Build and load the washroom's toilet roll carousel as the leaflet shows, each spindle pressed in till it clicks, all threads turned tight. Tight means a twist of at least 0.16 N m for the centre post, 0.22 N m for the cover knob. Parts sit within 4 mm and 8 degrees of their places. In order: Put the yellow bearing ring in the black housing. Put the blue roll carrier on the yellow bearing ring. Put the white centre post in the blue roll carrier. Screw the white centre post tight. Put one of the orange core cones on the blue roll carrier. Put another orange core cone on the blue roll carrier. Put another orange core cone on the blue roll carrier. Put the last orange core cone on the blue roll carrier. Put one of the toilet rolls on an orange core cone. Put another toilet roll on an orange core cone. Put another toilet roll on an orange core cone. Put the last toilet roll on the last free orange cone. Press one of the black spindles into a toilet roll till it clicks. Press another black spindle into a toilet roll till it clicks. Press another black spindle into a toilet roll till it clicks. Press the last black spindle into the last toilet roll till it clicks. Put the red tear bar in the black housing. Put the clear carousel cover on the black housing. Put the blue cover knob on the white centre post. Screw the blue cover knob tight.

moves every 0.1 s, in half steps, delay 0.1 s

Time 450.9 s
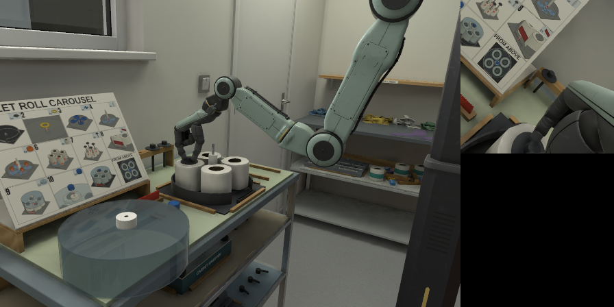C516 R471584528501600500407500537007t520537648i522572650m508554576r486552567e573562491

R504506500r500499500
Rt500499500
Rt500498500i500501500
Rt500497500i500502500
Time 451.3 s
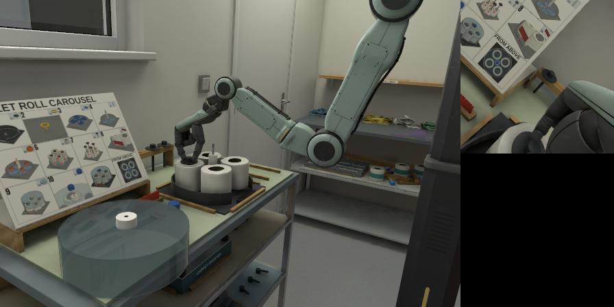C516 R471584528500600500407500537009t520536648i522574650m508554576r486551567e573562491

Rt500493500i499507499m500500502r500500502
R502506501t499491501i498509500m500501505r500499506
Rt499491501i498509500m500499508r500499508
Rt499492501i498507500m500496507r500499507
R502490501t499493501i499503500m500499507r500499506
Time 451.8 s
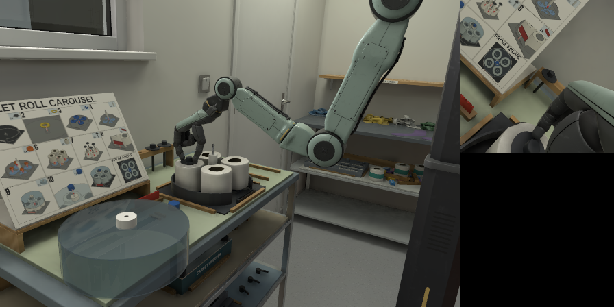C516 R471584528500600500407500537018t520531648i520583650m508553582r487550574e573562491

R501470503t499493501i500498500m500500506r500499504
R488454521t499499500i500496500m500500503r500499503
R476450544500504500500t500504500m500500502
R465468568500506500500t500506500i500498500
